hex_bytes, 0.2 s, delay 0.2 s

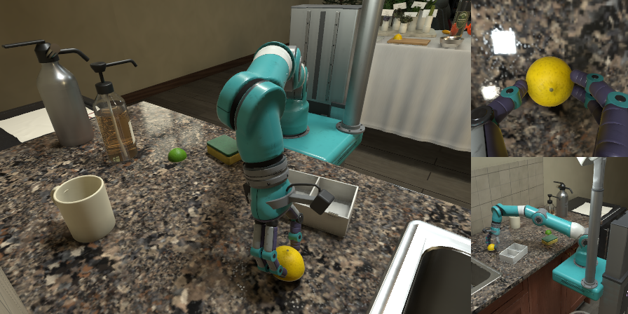R 62 352 293, 20 95 -25, -62 -7 -78, 42, tips 0 -29 122, 10 27 123, -10 29 123. Camera 389, -2 52 86, 100 4 0

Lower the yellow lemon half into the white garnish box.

67279E68B8857C46B7BD8800800800800800800800800800
